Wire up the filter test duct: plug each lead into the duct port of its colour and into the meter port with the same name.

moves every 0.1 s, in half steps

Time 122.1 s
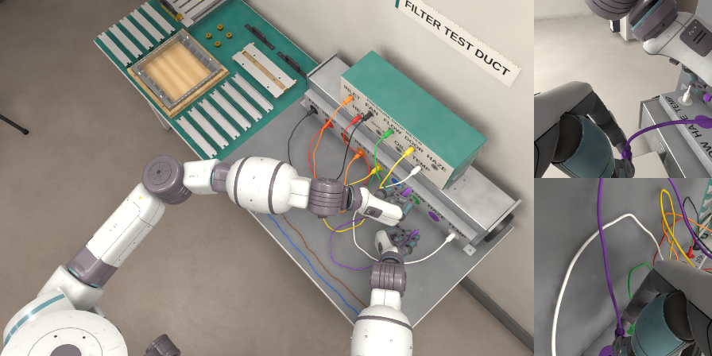C566 R569848348578546542440538570000t520545653i524573655m509556578e513794202 L559797364563546562431499572000t520456653i526428655m509445578e399784375

R553532544499498499500e498524561 L569498559499510499500
R543522536e497522554 L555500552501506499500
R534516529e498520545 L542502540501504499500
R524510521500500500500e497514532 L531500529
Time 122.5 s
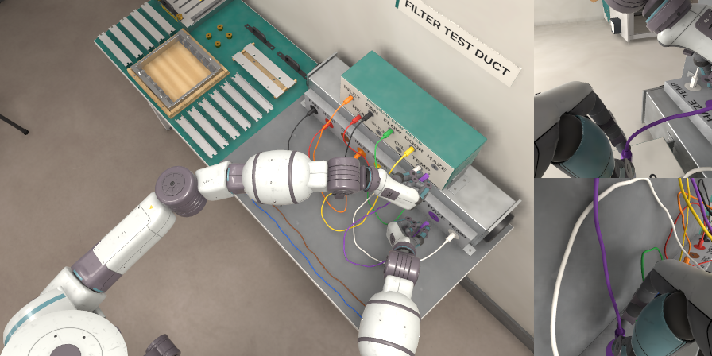C566 R579854357578546542439539569000t520545653i524573655m509556578e512798214 L573796375567546558435500576000t520456653i526428655m509445578e409786366

R511504512t503517494i503483493 L516502518
R503500503t503511497i502489496 L504500507500500500500t505481494i501517494
Rt502509497i501491497 L499500501t505488497i500511497
Rt502509498 Lt505490497i500508497
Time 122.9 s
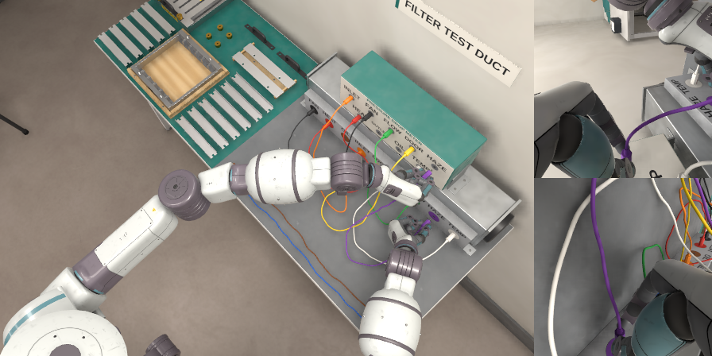C566 R580854358578546542439539569000t520544653i524573655m509556578e512799216 L574796376567546557435500576000t522456653i524427655m509445578e411787364

Li501509497
Lt502490497
hold
R500500500
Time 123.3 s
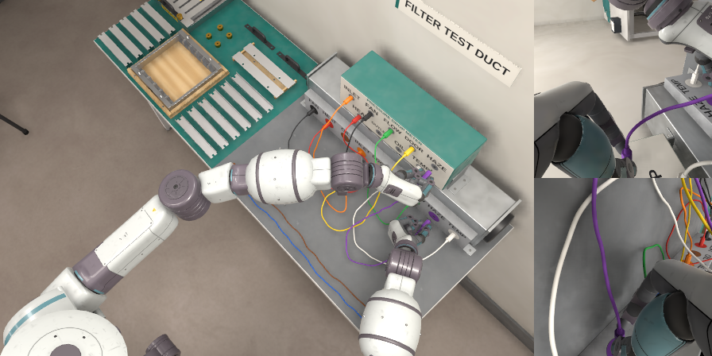C566 R580854358578546542439539569001t521544653i524573655m509556578e512799216 L574796376567546558435500576000t523457653i524427655m509445578e411787364

R503500503500502500500 L501498504499504501500
R507498507501504499500 L505498509497510503500
R508498509501506499500 L509500510497510503500t500491497
R508500509 L509500510t500489497i502511497
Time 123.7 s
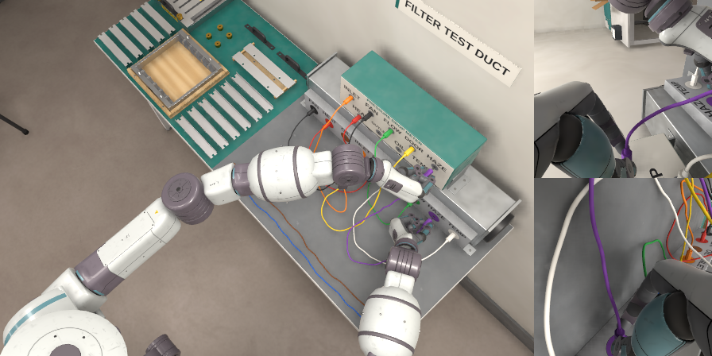C566 R581854359579546540442539571001t521544653i524573655m509556578e512799218 L575796378570548553439500580001t522457653i524427655m509445578e413788362

R510500508 L510500508t500490497i501510497
R512500508 L510500508
R511502506 L508502506
Li502511496
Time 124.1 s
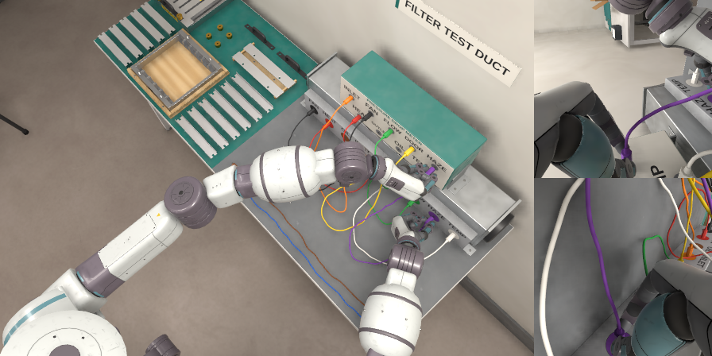C566 R583854360579546540442538572001t521544653i524573655m509556578e512800220 L576796379570548553439500580000t522457653i524427655m509445578e416788359

Rt502512496i502489497 Lt501487497i502513496
Rt501514496i502487496 Lt501485496i503515495
Rt502516495i503484495 Lt501482494i503517494
Rt502518494i503482494 Lt501480493i503520492
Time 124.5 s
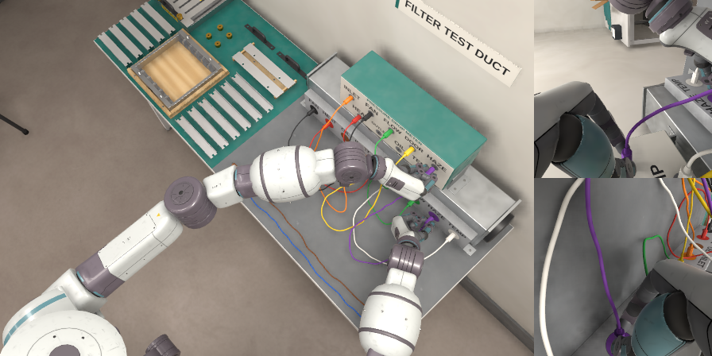C566 R583854360579546540442538572000t521544653i525573655m509556578e512800220 L576796379570548553439500579000t522456653i524427655m509445578e416788359

R506502503500498500500t504528489i505473489m500500501 L507504505500498500500t502471488i505529487m500500501
R507504505t504532486i505469486 L508504506500496500500t503469487i506532485
R510504505499498501500t504533486i506469486 L510506505500494500500t503468486i506532485
R511504506 L511506506500494500500
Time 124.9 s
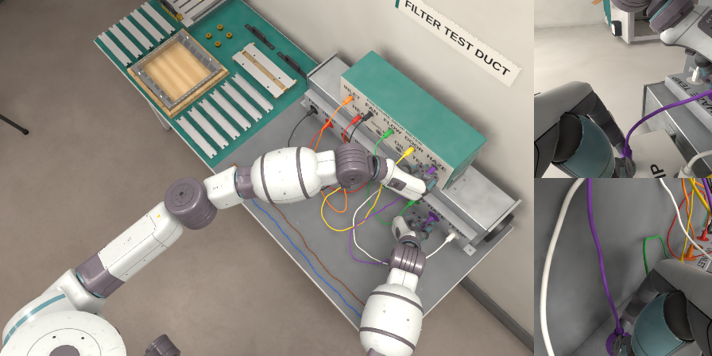C566 R583854361579546541440539570000t521545653i524573655m509556579e512801221 L577796379568548555437500578000t522455653i525428655m509445579e416788358

R511506506i505468485m500500499 L511508509m500500499
R514508506 L512508511
R515508508 L512510511
R514510509 L514512512
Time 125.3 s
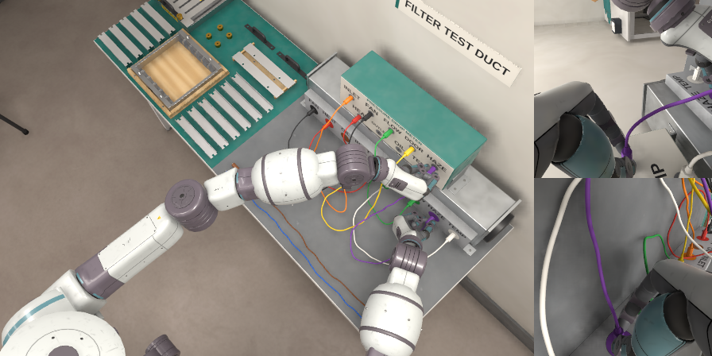C566 R584854361579546541440539570000t521545653i527572655m509556578e511801222 L577796379567548556436500577000t522455653i525428655m509445578e417788357

R517510509 L515512514
R517510509 L516512512
R517510509
R515510511 L512510511
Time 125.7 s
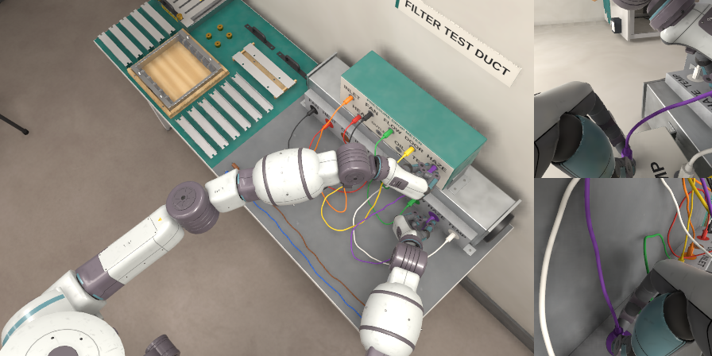C566 R584854361579546541440539570000t521545653i527572655m509556578e511802222 L578796380568548556436500577000t522455653i525428655m509445578e418788355

R515508511
hold
hold
Rt504531487i503469486
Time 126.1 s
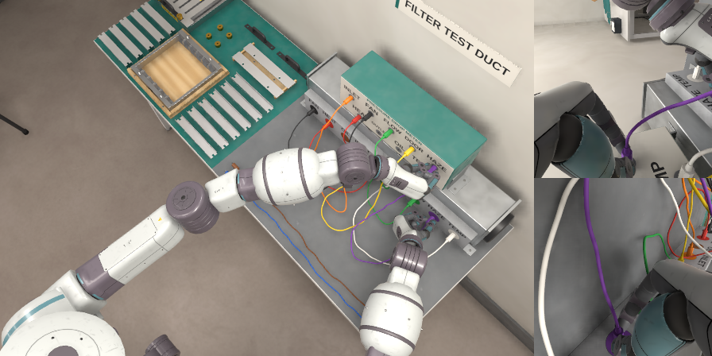C566 R584854361579546541440539570000t521545653i527572655m509556578e511802222 L578796380568548556436500577000t522455653i525428655m509445578e418788356

R512508508t502515495i501485495
R510506505t500499500i501500500
R507506502i501500500 L512510511
R503504500i500501500
